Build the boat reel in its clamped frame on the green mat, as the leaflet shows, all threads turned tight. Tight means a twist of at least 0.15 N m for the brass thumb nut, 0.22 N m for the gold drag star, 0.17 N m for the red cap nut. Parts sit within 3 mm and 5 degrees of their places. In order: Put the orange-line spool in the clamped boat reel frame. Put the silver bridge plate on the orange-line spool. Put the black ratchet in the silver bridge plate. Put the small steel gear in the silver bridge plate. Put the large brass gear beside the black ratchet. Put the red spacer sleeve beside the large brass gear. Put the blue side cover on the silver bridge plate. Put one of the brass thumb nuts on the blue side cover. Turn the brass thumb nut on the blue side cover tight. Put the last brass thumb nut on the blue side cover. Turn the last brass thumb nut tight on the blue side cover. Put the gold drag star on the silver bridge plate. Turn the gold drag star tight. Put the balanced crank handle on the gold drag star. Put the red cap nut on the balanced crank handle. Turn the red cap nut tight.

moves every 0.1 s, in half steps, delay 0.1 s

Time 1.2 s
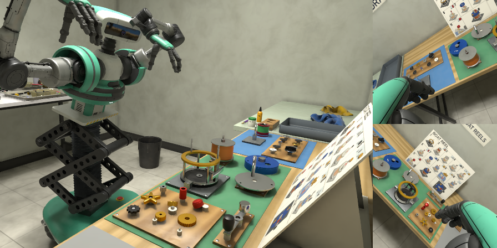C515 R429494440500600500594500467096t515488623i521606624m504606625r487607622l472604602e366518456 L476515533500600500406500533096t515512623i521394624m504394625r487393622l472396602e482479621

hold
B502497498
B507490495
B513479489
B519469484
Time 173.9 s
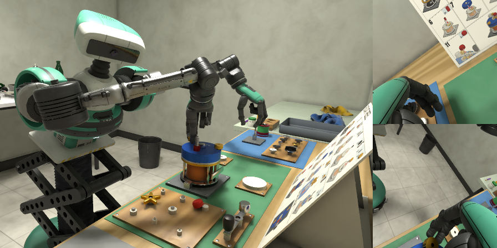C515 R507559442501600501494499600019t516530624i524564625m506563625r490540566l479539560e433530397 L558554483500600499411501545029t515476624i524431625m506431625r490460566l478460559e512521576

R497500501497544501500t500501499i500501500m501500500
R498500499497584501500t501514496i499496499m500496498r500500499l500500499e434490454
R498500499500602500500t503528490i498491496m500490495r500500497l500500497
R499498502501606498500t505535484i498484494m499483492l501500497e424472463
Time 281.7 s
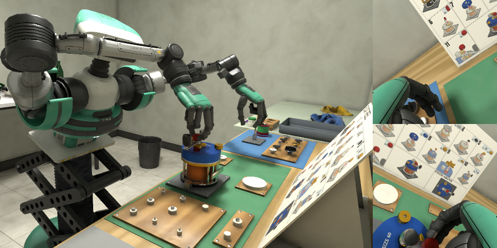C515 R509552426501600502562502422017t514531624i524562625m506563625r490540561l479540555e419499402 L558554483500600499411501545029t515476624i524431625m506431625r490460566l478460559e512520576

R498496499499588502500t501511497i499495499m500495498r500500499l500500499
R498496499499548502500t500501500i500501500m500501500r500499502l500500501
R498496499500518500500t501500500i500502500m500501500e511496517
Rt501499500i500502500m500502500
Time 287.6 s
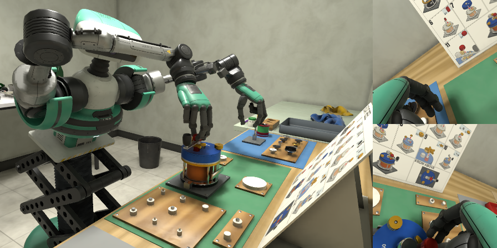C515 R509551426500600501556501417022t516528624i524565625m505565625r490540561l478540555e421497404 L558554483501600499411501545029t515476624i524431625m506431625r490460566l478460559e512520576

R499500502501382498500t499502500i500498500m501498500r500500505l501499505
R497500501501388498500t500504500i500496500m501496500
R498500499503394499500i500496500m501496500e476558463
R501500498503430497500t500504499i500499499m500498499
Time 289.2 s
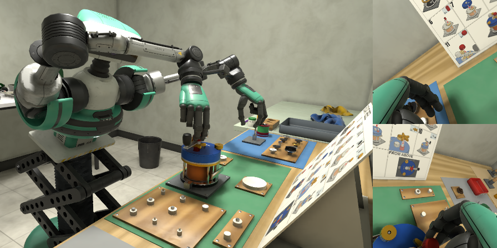C515 R510552426501600501510501400016t515531624i524562625m505563624r490540558l479540553e431497412 L558555483500600499411501545029t515476624i524431625m506431625r490460566l478460559e512520576

Rt500499500i500502500m500502500
Rt500499499i500502500m500503500r500500501
Rm500502500
hold
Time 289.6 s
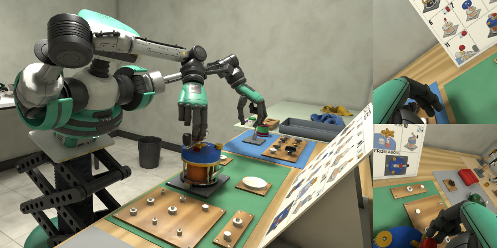C515 R509551426501600501502501400022t515528624i524565625m505565625r490540560l478540554e432497414 L558554483501600499411501545029t515476624i524431625m506431625r490460566l478460559e512520576

hold
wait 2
R500500500500452500500
R500502500502402501500e435502439
R498500499502384501500t500499500r500500501l500500501
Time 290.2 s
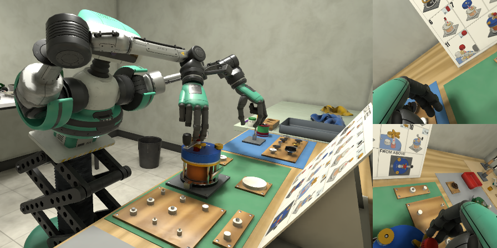C515 R510552426500600501516501401023t515528623i524565625m505566625r490540560l478540554e430497411 L558554483500600499411501545029t515476624i524431625m506431625r490460566l478460559e512520576

R497498501501384498500
R497500501501382498500r500500501e426546429
R498500499501382498500t500500501i499499501m501499501r500500505l501499505
R500498500501388498500t500502501i499497501m501497501
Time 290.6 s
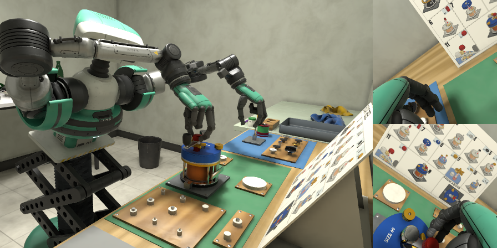C515 R509552426499600501586502449024t515527623i524565625m505566625r490540561l478540555e414503396 L558554483500600499411501545029t515476624i524431625m506431625r490460566l478460559e512520576

R500498500501396496500t500503501m501496501e480552469
R501498498501432496500t500504501m501500500l500500501
R500498500501478498500t500504499i500496499m500497499
R499498502502528501500t501514495i499492497m499494496r500501498l500500498
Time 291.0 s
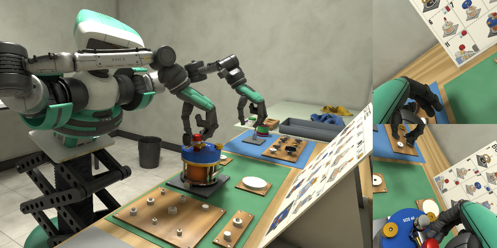C515 R509552426500600501599500517021t516528625i523563626m506564626r490540566l479539560e408513389 L558554483500600499411501545029t515476624i524431625m506431625r490460566l478460559e512520576

R499500502502572501500t501520493i499490496m499490496r500500497l501500497
R500498500500598500500t501516495i499492497m500492497e519446533
R500496500498608499500t503520493i498490496m500490496r500500497l501501497
R500498500498612499500t503523491i498489496m500489495r500500497e553442559
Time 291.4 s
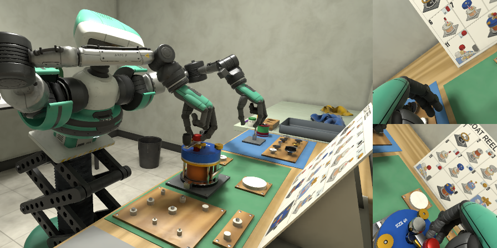C515 R509552426500600502596501473017t515531624i524561625m506564625r490540563l479539557e410507392 L558554483500600499411501545029t515476624i524431625m506431625r490460566l478460559e512520576

R501498498500614500500i498488496m499488495l500500498
R499496497499614502500r500500497l500500498
R499496497499612502500l500500498e576480576
R499496497499588502500t501512497i498494498m500494498r500500499l500500499
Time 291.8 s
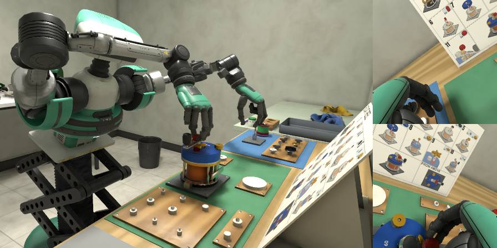C515 R509552426500600502544502410016t515531624i525561625m506563625r491540560l479540555e424498406 L558554483501600499411501545029t515476624i524431625m506431625r490460566l478460559e512520576

R498496499500548500500t500501500i500501500m501501500r500500502l500500501
R496498499500490500500t500499500m501502500r500500502
R497498501500430500500t500499500i500502500m500502500e454500457
R497498501501396498500t500499500i500502500m500502500
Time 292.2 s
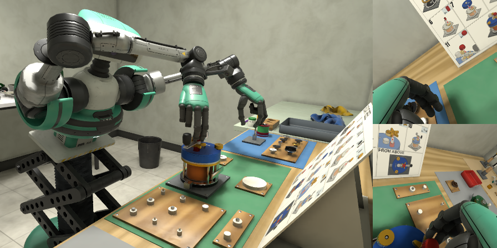C515 R509552426500600502510502401020t516529624i525562625m506564625r491540561l479540554e431497412 L558554483500600499411501545029t515476624i524431625m506431625r490460566l478460559e512520576

R497500501501384498500i500502500m500502500e418522424
R497500501501380498500
R499498504501380498500t499499499
R499500502501384498500t499504500i499497500m500496500r499500505l500499505e448558446
